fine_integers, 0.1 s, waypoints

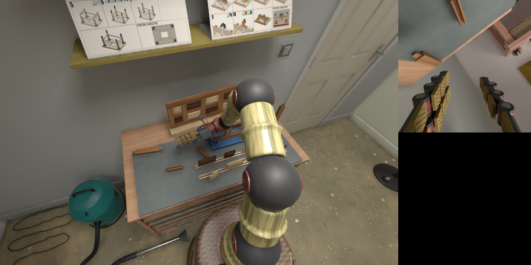R 569 68 179, 9 92 -38, -81 29 50, 50. Camera 48 162 945, 57 -22 -79, -36 -93 0
56909,6829,17882,-9604,19992,12620,4967

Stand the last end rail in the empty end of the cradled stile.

60668,13853,17396,-13411,22384,12407,4967
